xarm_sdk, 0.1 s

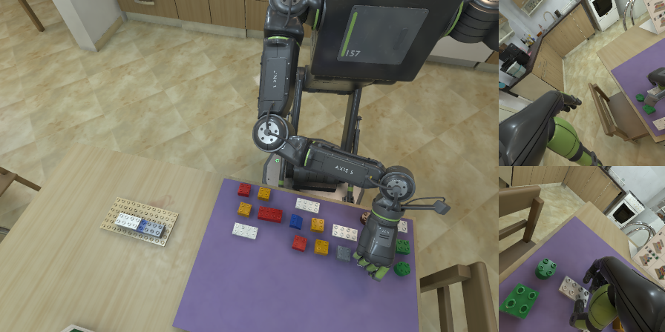R 539 40 24, 2 -1 -100, 99 -13 2, 18, tips 17 24 106, 17 70 108, 6 43 74, -10 40 66, -21 39 59. L 446 286 304, 0 -1 -100, -100 0 0, 96, tips 15 12 123, 21 -106 124, 4 -106 125, -13 -107 122, -28 -104 102. Base. Camera 746 -232 738, -53 -7 -85, -11 99 -1
right.set_servo_cartesian([539.3, 39.8, 23.6, 178.8, 0.4, 82.3])
right.set_gripper_position(160)
right.move_thumb(16.7, 23.7, 106.4)
right.move_index(16.9, 70.2, 108.1)
right.move_middle(6.2, 43.2, 74.4)
right.move_ring(-9.7, 40.0, 66.0)
right.move_little(-21.1, 39.1, 59.2)
left.set_servo_cartesian([446.0, 286.3, 304.4, 179.9, -0.3, -90.0])
left.set_gripper_position(850)
left.move_thumb(15.0, 12.0, 123.1)
left.move_index(21.1, -105.7, 124.2)
left.move_middle(4.0, -106.2, 125.3)
left.move_ring(-12.6, -106.9, 121.5)
left.move_little(-28.1, -104.4, 102.2)
base.move(0.0, 0.0, 0.0)

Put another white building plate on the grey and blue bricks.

right.set_servo_cartesian([539.1, 37.5, 23.3, 178.9, 0.4, 82.3])
right.move_thumb(16.8, 23.6, 106.4)
right.move_index(16.9, 70.5, 108.2)
right.move_middle(6.2, 43.4, 74.0)
right.move_ring(-9.5, 39.9, 65.8)
right.move_little(-20.8, 39.1, 59.6)
left.set_servo_cartesian([446.0, 286.3, 304.3, 179.9, -0.3, -90.0])
base.move(0.0, 0.2, 0.0)
